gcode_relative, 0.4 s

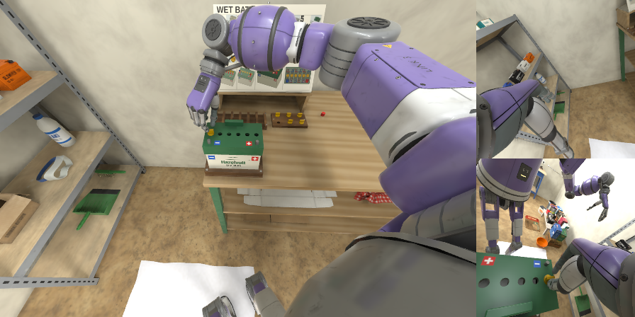R 493 -130 1035, 0 0 -100, -50 87 0, 5, tips 15 32 125, 16 61 126, 6 44 74, -10 40 66. L 331 398 1096, 0 0 -100, -100 0 0, 96, tips 15 12 123, 21 -106 124, 4 -106 125, -13 -107 122. Base. Head -27 53. Camera 121 -34 1371, 53 -28 -80, -46 -89 0

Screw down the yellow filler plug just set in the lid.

T1 G91 G1 X-0.4 Y-0.2 Z-5.7 A0.5 B0.3 C25.2 S4.6
